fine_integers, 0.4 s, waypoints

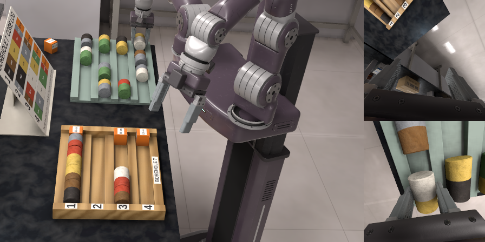R 4 -715 908, 1 0 -100, 94 -34 1, 47. L 378 296 1295, 37 13 -92, -32 95 0, 94. Base. Camera 922 1259 2080, -42 -70 -58, -89 43 13
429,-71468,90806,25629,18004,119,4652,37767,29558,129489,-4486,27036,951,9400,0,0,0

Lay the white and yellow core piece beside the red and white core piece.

3267,-65789,97115,25676,18026,120,3256,37738,29665,129469,-4493,27041,913,9400,17,17,0
